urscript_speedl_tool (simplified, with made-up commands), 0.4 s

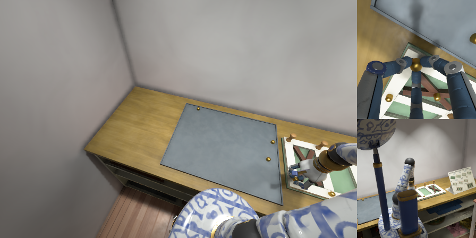R 537 701 220, -1 100 0, 33 0 94, 16, tips 0 -17 146, 14 7 146, -13 8 146. Base. Camera 776, 0 78 63, 100 0 0

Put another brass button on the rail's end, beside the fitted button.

speedl(in_tool([-0.029, 0.002, 0.016, 0.00, 0.00, 0.00]), a=5)
rq_move(253)
set_thumb([0.000, 0.000, 0.000])
set_index([0.000, 0.000, 0.000])
set_middle([0.000, 0.000, 0.000])
set_base([0.000, 0.000, 0.000])
